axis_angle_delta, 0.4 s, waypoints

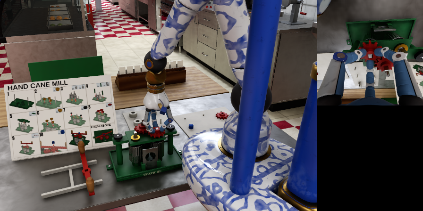R 339 141 153, 0 -1 -100, 75 66 0, 22, tips 0 -18 145, 17 10 145, -17 9 145. Base. Camera -417 630 689, 75 -49 -44, -55 -83 -1

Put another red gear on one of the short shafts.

position: 0.0 0.0 0.0; rotation: 0.14 -0.95 0.29 0.1; gripper: 3.0; thumb: 0.0 -0.4 0.0; index: 0.4 0.2 0.0; middle: -0.4 0.2 0.0
base: 0.0 0.0 0.0
